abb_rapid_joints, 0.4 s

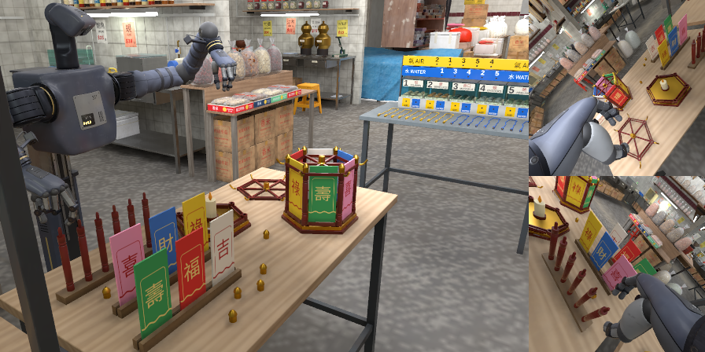R joints 110 104 -106 115 90 -58 -4, 419 -465 217, 0 0 -100, 97 26 0, 50, tips 15 15 125, 24 79 125, 6 80 125, -10 40 66, -21 40 59. L joints 92 77 -54 111 101 -88 7, 448 337 413, 0 0 -100, -87 50 0, 40, tips 15 -19 125, 24 -75 126, 6 -74 125, -10 -40 66, -22 -39 59. Torso joints 730. Base. Camera 1222 -1136 652, -36 87 -34, 93 38 -1
T_ROB_R: MoveAbsJ [109.9,103.9,-105.9,115.1,89.6,-58.0,-4.1], vmax, fine, tool0;
T_ROB_R: g_MoveTo 49.8;
T_ROB_R: Set_thumb [14.8,14.6,124.5];
T_ROB_R: Set_index [23.9,78.9,125.3];
T_ROB_R: Set_middle [6.2,79.8,125.0];
T_ROB_R: Set_ring [-10.0,40.2,65.9];
T_ROB_R: Set_little [-21.1,39.6,59.0];
T_ROB_L: MoveAbsJ [92.2,77.5,-54.2,110.7,101.0,-88.4,7.1], vmax, fine, tool0;
T_ROB_L: g_MoveTo 39.9;
T_ROB_L: Set_thumb [14.6,-19.4,124.7];
T_ROB_L: Set_index [23.9,-74.5,125.6];
T_ROB_L: Set_middle [6.1,-74.1,125.3];
T_ROB_L: Set_ring [-9.9,-40.0,66.3];
T_ROB_L: Set_little [-21.5,-39.0,59.4];
Set_torso [730.3];
Set_base [0.0,0.0,0.0];

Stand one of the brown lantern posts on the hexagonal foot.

T_ROB_R: MoveAbsJ [107.7,103.5,-108.4,114.7,88.3,-53.5,-4.1], vmax, fine, tool0;
T_ROB_R: g_MoveTo 27.7;
T_ROB_R: Set_thumb [14.8,25.1,124.5];
T_ROB_R: Set_index [23.9,68.9,125.3];
T_ROB_R: Set_middle [6.2,69.8,125.0];
T_ROB_R: Set_ring [-10.1,40.3,65.3];
T_ROB_R: Set_little [-21.5,39.5,58.4];
T_ROB_L: MoveAbsJ [92.2,77.4,-54.2,110.7,101.0,-88.4,7.2], vmax, fine, tool0;
T_ROB_L: Set_thumb [14.7,-19.3,124.7];
T_ROB_L: Set_index [24.1,-74.3,125.9];
T_ROB_L: Set_middle [6.1,-74.3,125.3];
T_ROB_L: Set_ring [-10.3,-40.2,65.8];
T_ROB_L: Set_little [-21.3,-39.0,59.3];
Set_base [-0.1,0.0,0.0];
